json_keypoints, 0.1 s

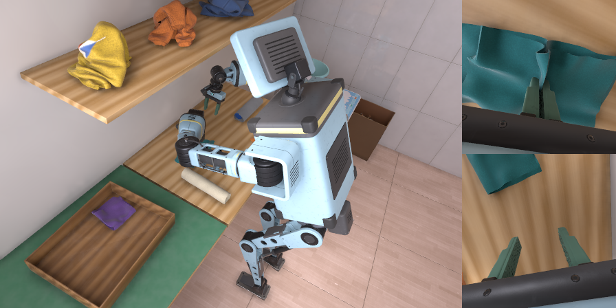R 579 -207 123, 5 14 -99, 100 0 5, 57. L 534 -2 14, -1 1 -100, 14 -99 -1, 3. Base. Camera -138 975 1149, 31 -65 -69, -85 -51 10
{"right": {"points": [572.6, -223.5, 242.1, 540.5, -207.3, 121.3, 617.4, -207.1, 125.4]}, "left": {"points": [534.5, -3.1, 133.7, 535.3, -13.4, 13.6, 532.1, 9.2, 13.8]}, "base": [0.0, 0.0, 0.000]}

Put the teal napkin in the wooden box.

{"right": {"points": [572.7, -223.6, 242.1, 540.5, -207.4, 121.3, 617.5, -207.1, 125.5]}, "left": {"points": [534.7, -3.2, 139.7, 535.5, -14.6, 19.6, 532.0, 10.4, 19.9]}}
